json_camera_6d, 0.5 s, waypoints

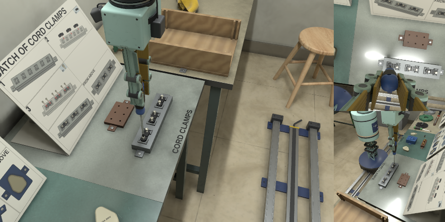R -66 -48 766, 0 70 71, 28 -69 67, 32. Camera 726, 0 -70 -71
{"arm": {"position": [-0.066, -0.048, 0.766], "rotation": [-0.959, -0.202, 0.200, 0.284, -0.686, 0.670], "gripper": 0.032}}

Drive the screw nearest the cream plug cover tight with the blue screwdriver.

{"arm": {"position": [-0.068, -0.043, 0.768], "rotation": [-0.445, -0.641, 0.625, 0.895, -0.321, 0.309], "gripper": 0.000}}
